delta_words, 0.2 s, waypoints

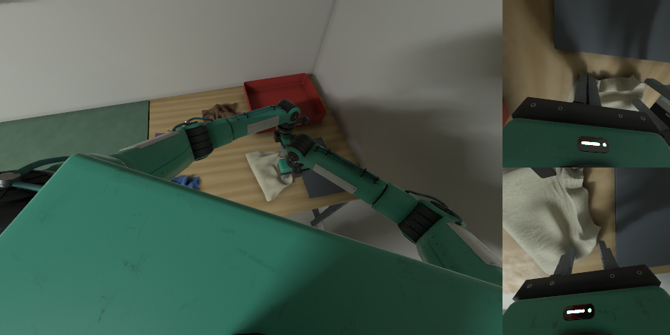R 158 738 348, 1 100 0, 98 -1 20, 46. L 144 757 477, 4 97 -25, 20 -25 -95, 2. Base. Head 18 62. Camera 779, 0 88 47, 100 0 0

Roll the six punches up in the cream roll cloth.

R right 1 down 15 tipaway 0 L right 0 open 1 E499500
